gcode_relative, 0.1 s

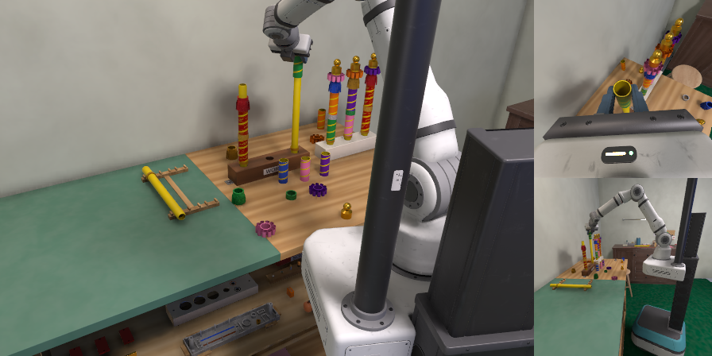R 740 116 1139, 68 -40 -61, -51 -86 0, 28. Base. Camera -639 410 1547, 85 -13 -50, -14 -99 1

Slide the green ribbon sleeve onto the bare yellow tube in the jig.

G91 G1 X0.3 Y-0.3 Z-17.2 A0.0 B0.0 C0.0 S22.5
